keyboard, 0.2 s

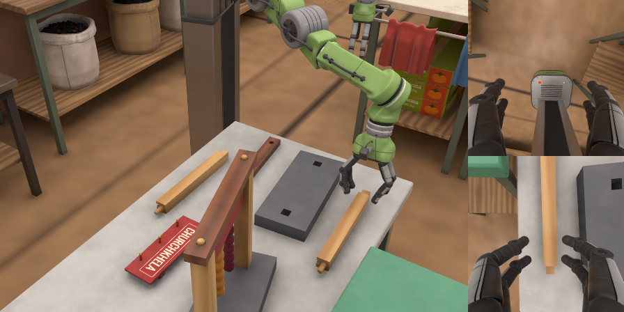R 307 796 956, -13 97 -20, -85 0 52, 52, tips 18 -34 147, 18 34 147, -18 34 147, -18 -34 147. L 418 714 1626, 0 100 0, -32 0 -95, 126, tips 18 74 147, 18 -74 147, -18 -74 147, -18 74 147. Base. Camera 873, 0 59 81, 100 1 0

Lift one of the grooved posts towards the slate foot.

R> a4 f4 s4
